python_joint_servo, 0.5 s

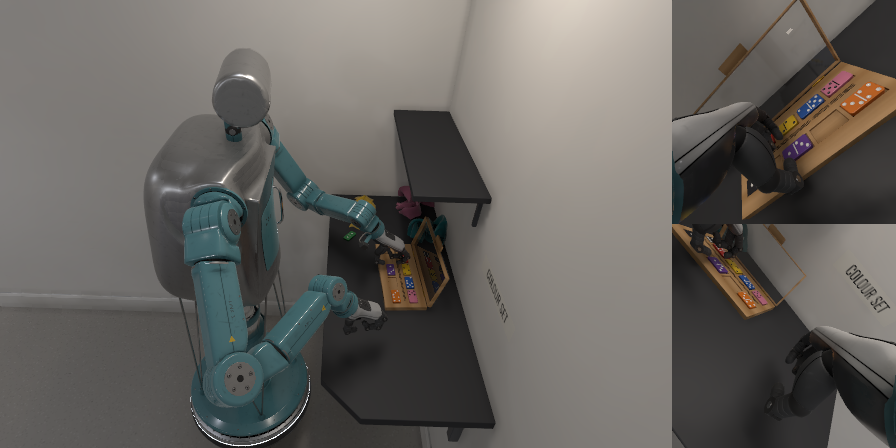R joints 25 57 -44 132 26 -69 47, 402 -216 73, 0 0 -100, 97 25 0, 23, tips 16 21 106, 16 73 108, 6 44 74. L joints 30 13 -44 101 -2 -84 49, 500 87 29, 0 0 -100, -100 -8 0, 21, tips 17 -22 106, 17 -72 108, 7 -43 74. Torso joints 309. Base. Camera 322 -902 961, 0 79 -61, 100 2 3
right.servo_j([0.429, 0.992, -0.775, 2.304, 0.447, -1.202, 0.820])
right.gripper.move(0.023)
right.move_thumb(0.016, 0.021, 0.106)
right.move_index(0.016, 0.073, 0.108)
right.move_middle(0.006, 0.044, 0.074)
left.servo_j([0.531, 0.223, -0.761, 1.762, -0.037, -1.468, 0.856])
left.gripper.move(0.021)
left.move_thumb(0.017, -0.022, 0.106)
left.move_index(0.017, -0.072, 0.108)
left.move_middle(0.007, -0.043, 0.074)
torso.move(0.309)
base.move(0.000, 0.000, 0.000)

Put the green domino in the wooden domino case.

right.servo_j([0.428, 0.992, -0.775, 2.302, 0.446, -1.201, 0.820])
left.servo_j([0.474, 0.336, -0.703, 1.944, 0.023, -1.535, 0.828])
left.gripper.move(0.022)
left.move_thumb(0.017, -0.021, 0.107)
